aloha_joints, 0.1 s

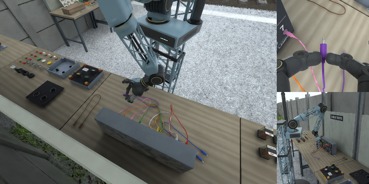R joints -11 62 29 132 79 -68 86, 487 119 189, 38 -54 -76, -72 -68 13, 6, tips 0 -14 158, 30 97 175, 0 15 160, -30 95 176. Torso joints 821. Camera 781 546 855, -43 -46 -78, -70 71 -3
[-0.190, 1.075, 0.508, 2.305, 1.379, -1.180, 1.494, 0.04, 0.000, -0.014, 0.158, 0.030, 0.097, 0.175, 0.000, 0.015, 0.160, -0.030, 0.095, 0.176, 0.821]

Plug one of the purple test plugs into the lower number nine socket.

[-0.221, 1.038, 0.512, 2.341, 1.301, -1.181, 1.431, 0.00, 0.000, -0.001, 0.150, 0.030, 0.098, 0.175, 0.000, -0.005, 0.148, -0.030, 0.098, 0.175, 0.821]
